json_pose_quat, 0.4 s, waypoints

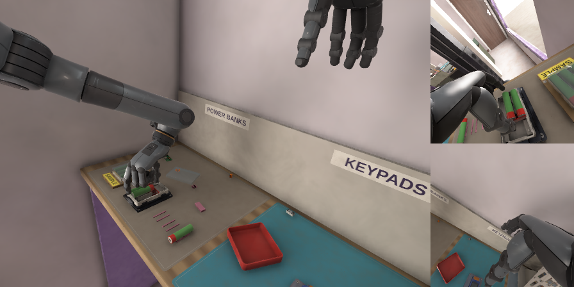R 605 34 441, 0 0 -100, 100 0 0, 96, tips 17 -13 122, 29 106 124, 6 107 125, -18 107 121. L 451 403 50, -1 1 -100, 97 25 -1, 48, tips 17 -2 123, 28 -90 125, 6 -44 75, -13 -40 67. Camera 246 -155 457, 58 70 -42, 79 -61 7
{"right": {"position": [0.605, 0.034, 0.441], "rotation": [0.000, -0.707, -0.707, 0.000], "gripper": 0.096, "thumb": [0.017, -0.013, 0.122], "index": [0.029, 0.106, 0.124], "middle": [0.006, 0.107, 0.125], "ring": [-0.018, 0.107, 0.121]}, "left": {"position": [0.451, 0.403, 0.050], "rotation": [0.007, -0.612, -0.791, 0.000], "gripper": 0.048, "thumb": [0.017, -0.002, 0.123], "index": [0.028, -0.090, 0.125], "middle": [0.006, -0.044, 0.075], "ring": [-0.013, -0.040, 0.067]}}

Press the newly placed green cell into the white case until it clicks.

{"left": {"position": [0.489, 0.408, 0.056], "rotation": [0.006, -0.611, -0.791, 0.001], "thumb": [0.017, -0.003, 0.123], "index": [0.027, -0.090, 0.125]}}
